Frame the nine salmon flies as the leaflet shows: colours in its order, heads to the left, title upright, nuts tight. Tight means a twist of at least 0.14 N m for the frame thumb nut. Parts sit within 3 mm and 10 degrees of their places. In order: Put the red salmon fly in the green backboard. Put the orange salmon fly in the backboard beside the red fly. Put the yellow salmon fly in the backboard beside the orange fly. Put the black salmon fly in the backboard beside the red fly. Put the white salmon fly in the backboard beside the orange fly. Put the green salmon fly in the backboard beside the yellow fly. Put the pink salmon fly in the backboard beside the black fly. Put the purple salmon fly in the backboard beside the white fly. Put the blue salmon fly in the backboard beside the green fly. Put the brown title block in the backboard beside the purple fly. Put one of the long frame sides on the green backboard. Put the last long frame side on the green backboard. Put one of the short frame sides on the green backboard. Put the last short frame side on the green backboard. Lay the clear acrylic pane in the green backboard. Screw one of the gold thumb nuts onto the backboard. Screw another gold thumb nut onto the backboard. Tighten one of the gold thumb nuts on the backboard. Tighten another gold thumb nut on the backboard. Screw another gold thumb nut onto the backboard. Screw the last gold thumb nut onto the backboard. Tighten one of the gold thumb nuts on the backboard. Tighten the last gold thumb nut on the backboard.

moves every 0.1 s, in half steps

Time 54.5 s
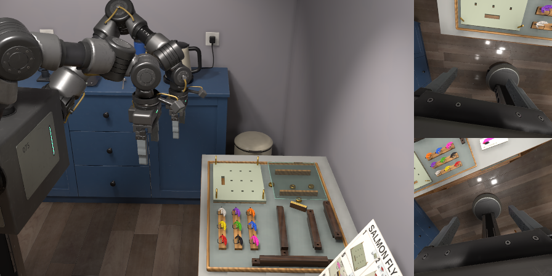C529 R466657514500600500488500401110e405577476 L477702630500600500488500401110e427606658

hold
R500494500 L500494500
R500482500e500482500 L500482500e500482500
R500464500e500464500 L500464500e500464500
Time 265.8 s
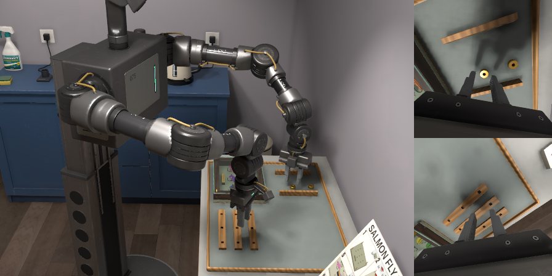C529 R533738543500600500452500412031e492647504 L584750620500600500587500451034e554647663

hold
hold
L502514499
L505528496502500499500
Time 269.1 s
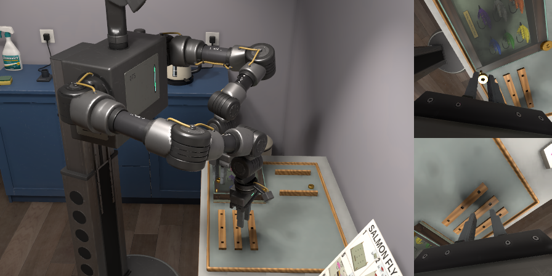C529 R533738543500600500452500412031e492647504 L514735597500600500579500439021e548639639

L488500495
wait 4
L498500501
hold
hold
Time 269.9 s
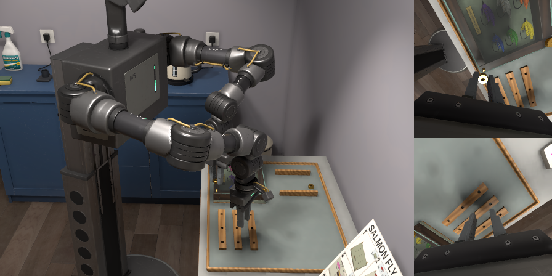C529 R533738543500600500452500412031e492647504 L512735597500600500579500439021e548639637

hold
L501516502
L504532502
L504538502
L503530500499504498500
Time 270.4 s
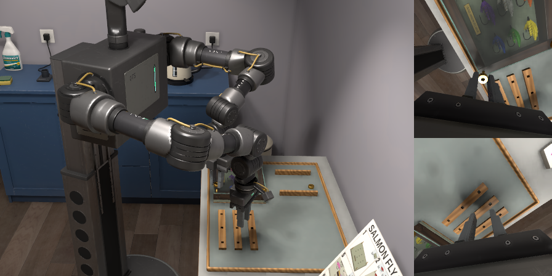C529 R533738543500600500452500412031e492647504 L513740597500600500579500439021e548643637

L500522500499526498500
L499516498500548500500
L500512500500562500500
L500510500500566500500
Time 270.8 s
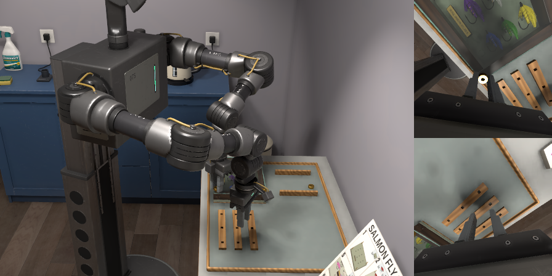C529 R533738543500600500452500412031e492647504 L513744597500600500565500424021e547646637

L500506500500568500500
L500502500500566500500e495484488
L500500500500566500500
L500500500500562500500
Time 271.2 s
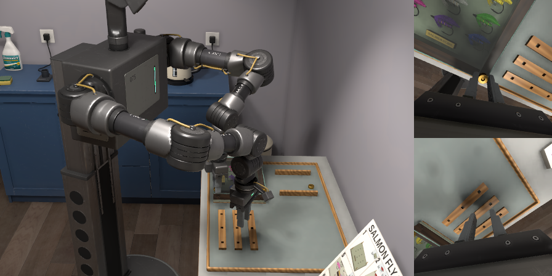C529 R533738543500600500452500412031e492648504 L513745597500600500520500402021e547643635

L500500500500542500500
hold
hold
hold
L500502500500500500510
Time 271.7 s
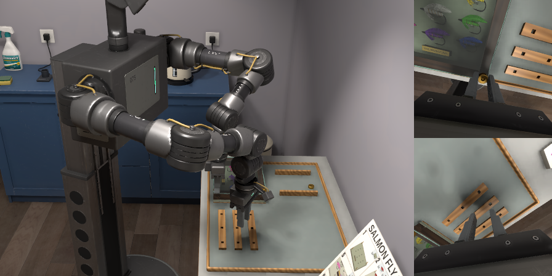C529 R533738543500600500452500412031e492648504 L513745597500600500502500400021e547642635

hold
hold
hold
L498498501
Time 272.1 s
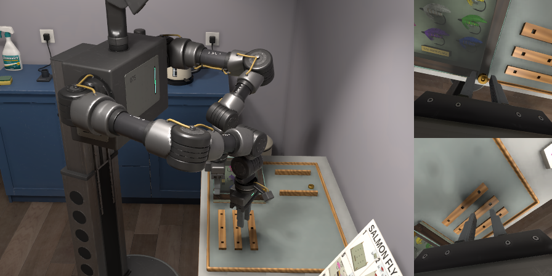C529 R533738543500600500452500412031e492648504 L513745597500600500501500400031e547643635

L498490501
L500482500
L504474502502494499500
L510472502502486499503
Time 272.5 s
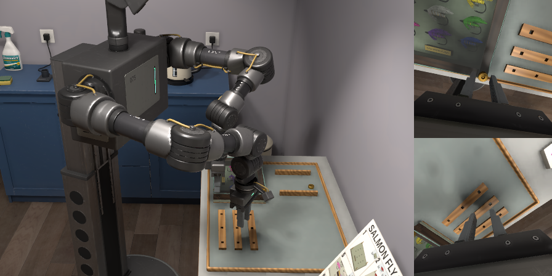C529 R533738543500600500452500412031e492648504 L513742597500600500503500400031e547640635

L521480506500472500500
L532490507498456501500
L546498514500436500500
R501500502 L555500516500422500500
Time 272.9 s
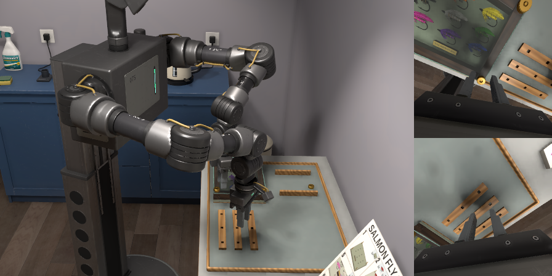C529 R533738543500600500452500412031e492648504 L519739598500600500530500405034e549639640

L567500517500408500500
L574500519500398500500
L575500521500394500500
Re499500498 L576500522499394498500e513504549
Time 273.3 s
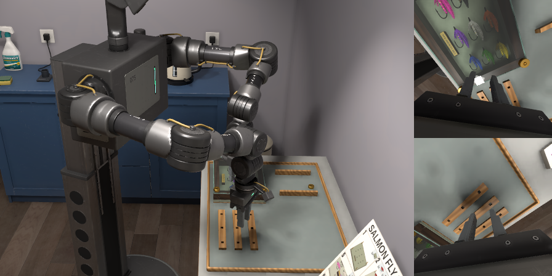C529 R533738543500600500452500412031e492648504 L532739602500600501582501443034e552641651

L578498521499392498500
L579498520500392500500
L576500519500392500500
L576500519500392500500
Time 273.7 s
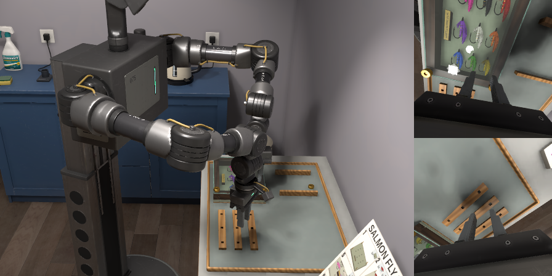C529 R533738543500600500452500412031e492648504 L547739606500600500599500513034e554642659

L578500521502390499500
L578498521500392500500
L578498521499392498500
L575500521499394498500e503500510
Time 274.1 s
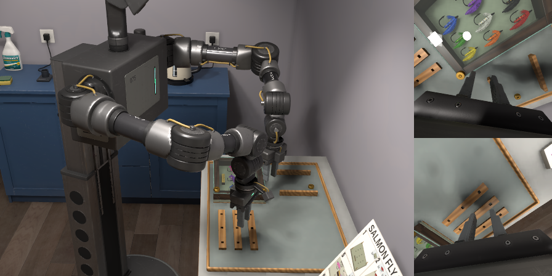C529 R533738543500600500452500412031e492648504 L563739610500600500565500576034e555646665

L575500521502392499500e500496500
L576498519502392499500e499500496
L576500519500392500500e500512494
L576498519499394498500e501506492
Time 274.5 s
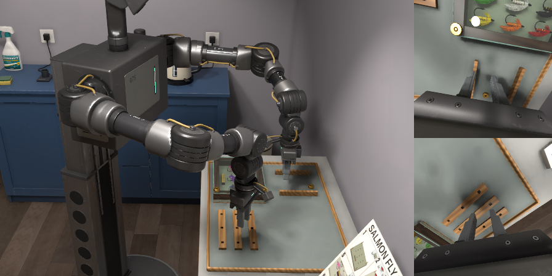C529 R533738543500600500452500412031e492648504 L577739614500600500497500600034e555646665

L578500521499392498500e500506482
L576500519502392499500
L571502519500400500500
L562514518500410500500
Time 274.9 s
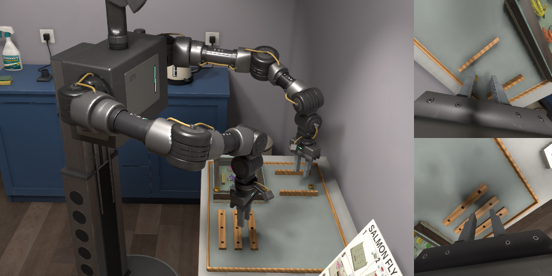C529 R533738544500600500452500412031e492648504 L591739618500600500438500578034e554649660

L553532513500426497500
L543548511502442499500
L528550508502460499500e480548441
L518538503500476500500
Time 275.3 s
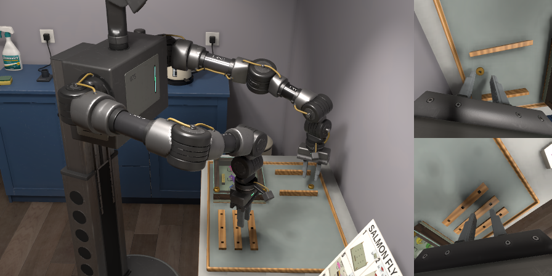C529 R533738544500600500452500412031e492648504 L601746620500600500409500541034e550657648

L508522501499488498500
hold
L501500502502500499500
hold
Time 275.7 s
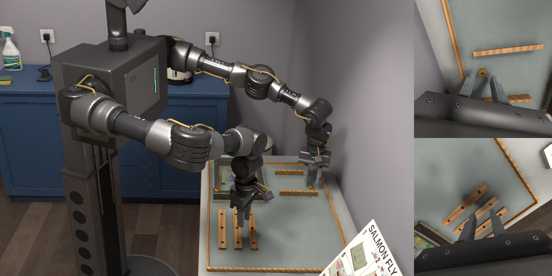C529 R533738543500600500452500412031e492648504 L602749621500600500406500533034e549660645

hold
hold
hold
hold
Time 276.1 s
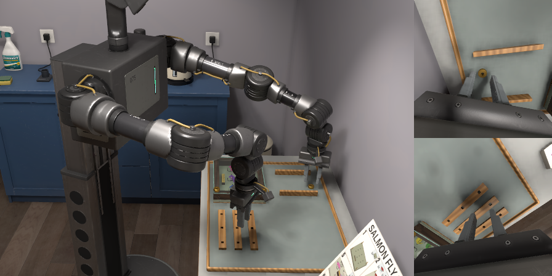C529 R533738543500600500452500412031e492648504 L602749620500600500406500533034e548661644

hold
hold
L501516502
L501532502498500501500
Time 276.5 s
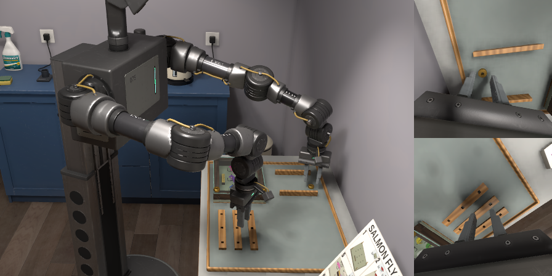C529 R533738543500600500452500412031e492648504 L602750621500600500406500533034e548661643

L501538502
L503528500499500498466
L500518500
hold
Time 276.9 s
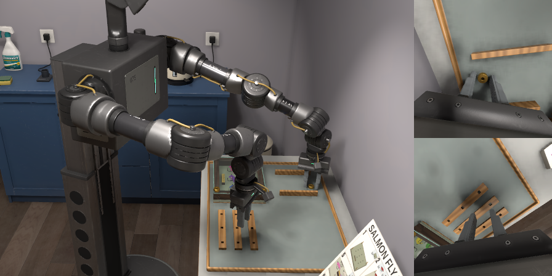C529 R533738543500600500452500412031e492648504 L602756621500600500406500533024e546667640

hold
L500500503500498500500
R498500501500506500500e499512498 L494490505501492502500e515480527
R498500504500514500500e495534497 L486476512501486502500
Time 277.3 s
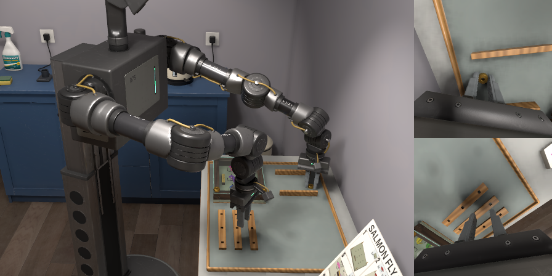C529 R533738543500600500451500413031e492648504 L602756621500600500405500532020e546666641

R500500506500518500500e493554498 L476448518500476500500
L465428524497468500500
R500500503500504500500e498522501 L471436522497472500500
Re497510500 L482466513
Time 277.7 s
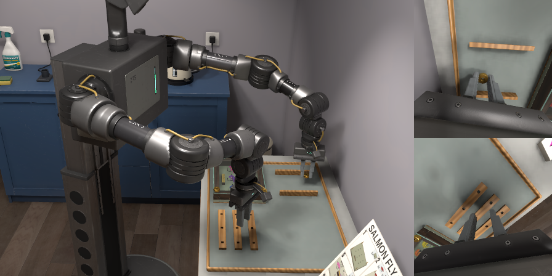C529 R533738544500600500444500417031e491656504 L597746624501600500401501516020e554656663

L491492502
hold
hold
hold
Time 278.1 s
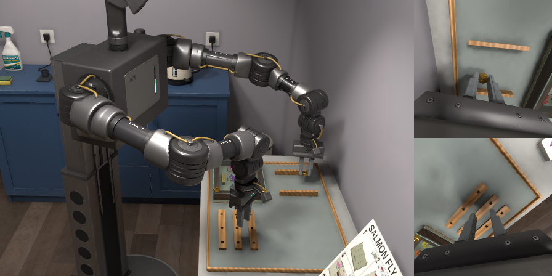C529 R533738544500600500444500417031e491657504 L596744625500600499401500513020e554655664

hold
R500498503 L500498503
hold
hold
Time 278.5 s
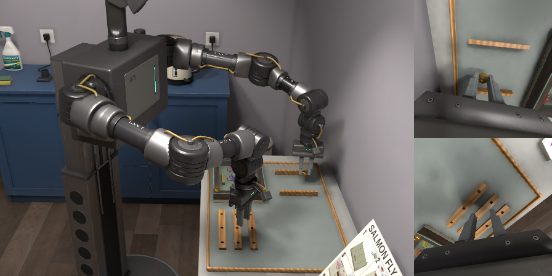C529 R533738544500600500444500417031e491657504 L596744626500600499401500513020e554655664

L498500501
R498498501
hold
R500500500500500500503
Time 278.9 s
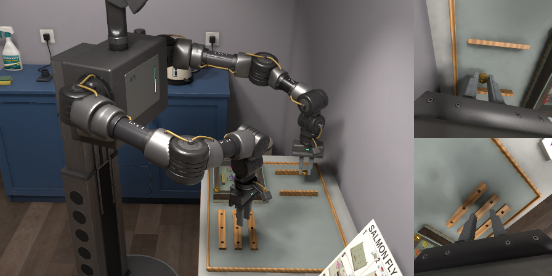C529 R533738545500600500444500417031e491656504 L596744626500600499401500513020e554655665

R500500500
hold
hold
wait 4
R499500498 L500500497
